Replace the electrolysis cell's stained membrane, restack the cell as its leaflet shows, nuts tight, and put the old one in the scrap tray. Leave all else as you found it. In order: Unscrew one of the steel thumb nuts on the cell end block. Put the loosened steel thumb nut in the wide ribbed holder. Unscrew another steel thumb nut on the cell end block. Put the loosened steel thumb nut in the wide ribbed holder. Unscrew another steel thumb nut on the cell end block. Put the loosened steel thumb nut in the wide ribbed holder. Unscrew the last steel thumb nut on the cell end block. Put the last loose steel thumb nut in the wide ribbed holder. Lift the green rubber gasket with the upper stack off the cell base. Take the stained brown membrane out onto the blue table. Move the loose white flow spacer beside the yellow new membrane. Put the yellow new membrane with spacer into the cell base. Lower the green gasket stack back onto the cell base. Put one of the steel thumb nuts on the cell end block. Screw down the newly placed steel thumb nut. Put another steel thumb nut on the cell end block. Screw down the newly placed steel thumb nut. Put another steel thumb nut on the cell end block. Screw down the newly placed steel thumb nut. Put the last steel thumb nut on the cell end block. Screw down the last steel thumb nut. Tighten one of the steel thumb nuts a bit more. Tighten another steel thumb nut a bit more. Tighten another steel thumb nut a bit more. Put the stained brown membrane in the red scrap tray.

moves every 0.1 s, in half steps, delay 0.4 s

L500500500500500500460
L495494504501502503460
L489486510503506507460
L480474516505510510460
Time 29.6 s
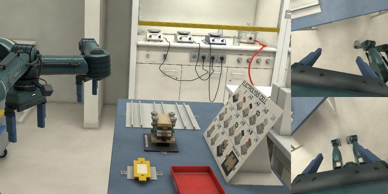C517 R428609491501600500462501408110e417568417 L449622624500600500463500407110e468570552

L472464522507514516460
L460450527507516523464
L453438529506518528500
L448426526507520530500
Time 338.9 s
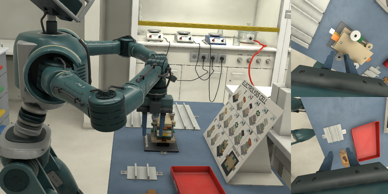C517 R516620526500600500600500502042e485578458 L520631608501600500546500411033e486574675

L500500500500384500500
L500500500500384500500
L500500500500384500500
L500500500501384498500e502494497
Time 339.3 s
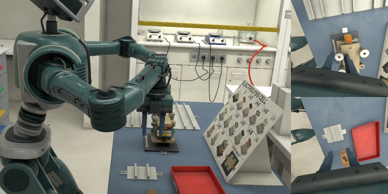C517 R516620526500600500600500502042e485578458 L520631608501600500597499474033e486575675

L500500500503384499500
L500500500500384500500
L500500500500384500500
L500500500500384500500
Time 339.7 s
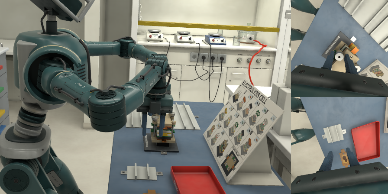C517 R516620526500600500600500502042e485578458 L520631608501600500584500554033e486576675

L500500500500384500500
L500500500500384500500
L500500500500384500500
L500500500500384500500e501496498
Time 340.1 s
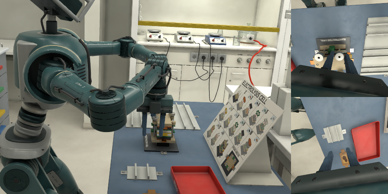C517 R516620526500600500600500502042e485577458 L520631608501600500516500599033e486575675

L500500500500384500500
L500500500500382500500
L500500500500384500500
L500500500502392501500
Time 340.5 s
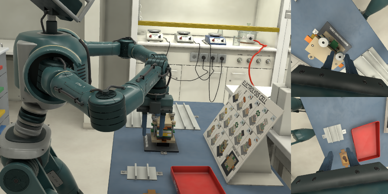C517 R516620526500600500600500502042e485577458 L520631608501600500438501579033e486576675

L498500499502430501500
L498500499500472500500
hold
hold
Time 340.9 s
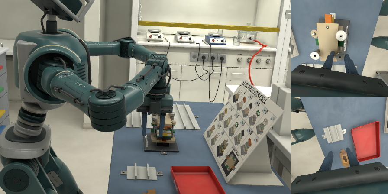C517 R516620526500600500600500502042e485577458 L520631608501600500400501507033e486576675

L500500500500500500467
hold
hold
hold
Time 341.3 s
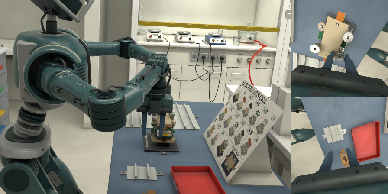C517 R516620526500600500600500502042e485577458 L520631608501600500401501485033e486576675

L502500501500508500500
L502500501500548500500
L502500501500590500500
L502500501500612500500
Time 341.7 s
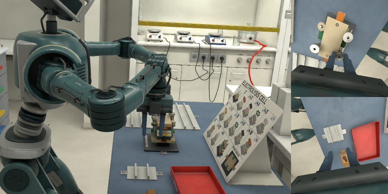C517 R516620526500600500600500502042e485577458 L520631607501600500401501485025e486576675

L502500501500616500500e501496498
L502500501500616500500
L502500501500616500500
L502500501500616500500
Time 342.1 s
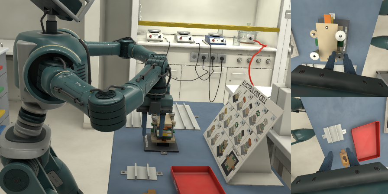C517 R516620526500600500600500502042e485577458 L520631607501600500404501527025e486576675

L503500499500616500500
L503500499500616500500
L503500499500618500500e502494497
L503500499500618500500
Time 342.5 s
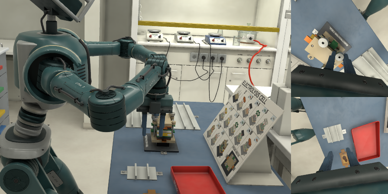C517 R516620526500600500600500502042e485578458 L520631608501600500455501589025e486576675

L503500499500618500500
L503500499500616500500
L503500499500616500500
L503500499500616500500
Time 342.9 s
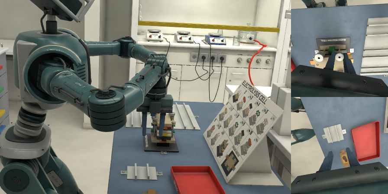C517 R516620526500600500600500502042e485577458 L520631608501600500536500593025e486575675

L503500499500618500500
L501500498500618500500
L501500498500616500500e502496497
L501500498500616500500
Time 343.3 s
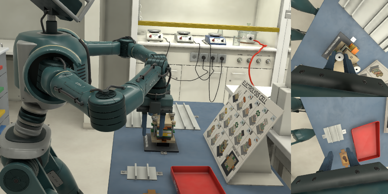C517 R516620526500600500600500502042e485577458 L520631608501600500593499536025e486575675

L501500498499616502500
L501500498499618502500
L501500498500616500500
L501500498500616500500e503492499
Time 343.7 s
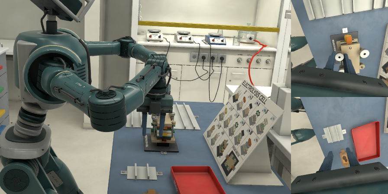C517 R516620526500600500600500502042e485578458 L520631608501600500589499455025e486575676

L501500498500616500500
L501500498500616500500
L500500500500616500500
L500500500500616500500
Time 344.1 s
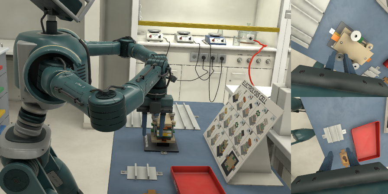C517 R516620526500600500600500502042e485578458 L520631608501600500527500404025e486575675

L500500500500610500500
L500500500500570500500
L500500500500528500500
hold
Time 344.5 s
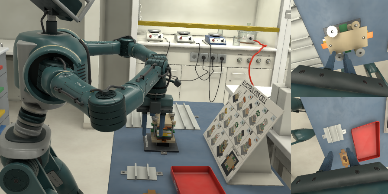C517 R516620526500600500600500502042e485578458 L520631608501600500447500415025e486574675

hold
L500500500500500500517
hold
hold
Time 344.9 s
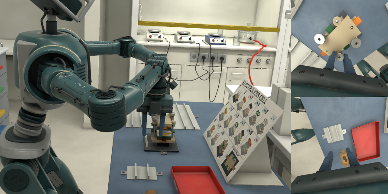C517 R516620526500600500600500502042e485578458 L520631608501600500417501444025e486575675

hold
L502496501
L501474503500494500500
L500454512500484500500
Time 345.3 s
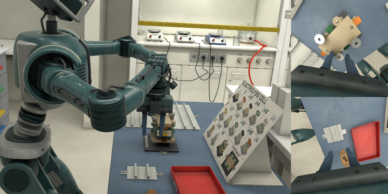C517 R516620526500600500600500502042e485578458 L520631608501600500417501444041e486575675

L498458537500448500500
L497478564499410502500
L498494579499390502500e459492554
L498500582500386500500e455492552
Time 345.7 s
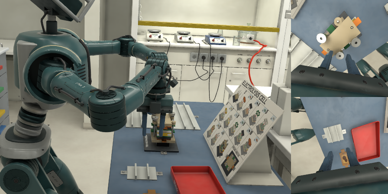C517 R516620526500600500600500502042e485578458 L520628608501600500419501442042e486574675

L499504580502386501500
L499510580502384501500
L499510580500384500500
L498518579500386500500
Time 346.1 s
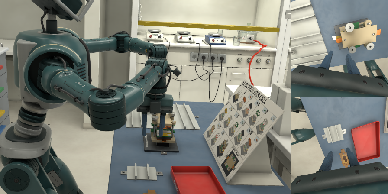C517 R516620526500600500600500502042e485577458 L520623621501600500469500405042e480571684

L498520579502386501500
L499522577502386501500e457504530
L499522577502386501500e456500529
L499522577502386501500
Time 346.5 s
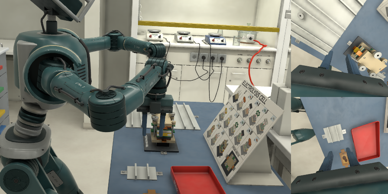C517 R516620526500600500600500502042e485577458 L519625638501600500549499413042e471571693

L497522576500386500500
L496522578500386500500
L498522579502386501500
L499522577502386501500
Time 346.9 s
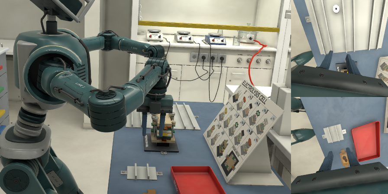C517 R516620526500600500600500502042e485578458 L519630654500600500597500477042e461572700

L499522577501386498500
L499522577501386498500e471500512
L499534573502392501500
L500546564502404501500
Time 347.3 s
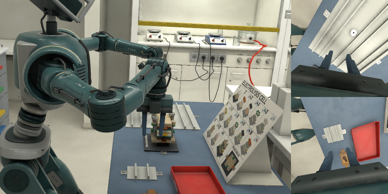C517 R516620526500600500600500502042e485578458 L519634670500600500583500556042e453575705

L498558541501438498500
L500556519501472498500
L500536504
hold
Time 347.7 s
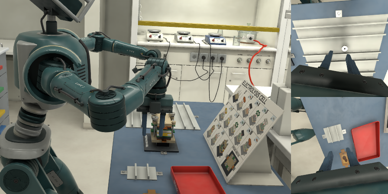C517 R516620526500600500600500502042e485578458 L519640685500600500518500598042e447576707

hold
hold
hold
hold
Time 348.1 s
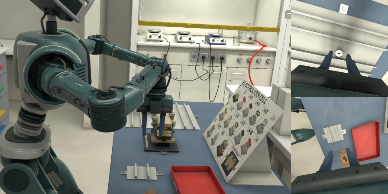C517 R516620526500600500600500502042e485578458 L519650689501600500498500600042e447579707

hold
L504516498
L507532497
L504540498
L502532501
L500518500
hold
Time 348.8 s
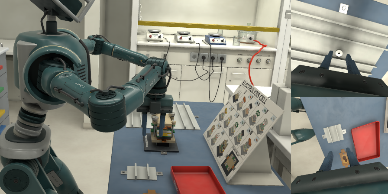C517 R516620526500600500600500502042e485578458 L519650689501600500498500600042e447579707

L500500500
hold
hold
L500500500500500500460
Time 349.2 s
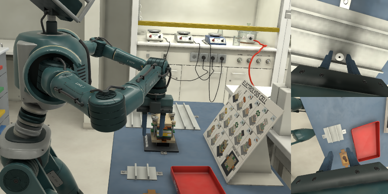C517 R516620526500600500600500502042e485578458 L519657689501600500498500600042e448582706

L500500500500500500460
L500500500500500500464
hold
hold
hold
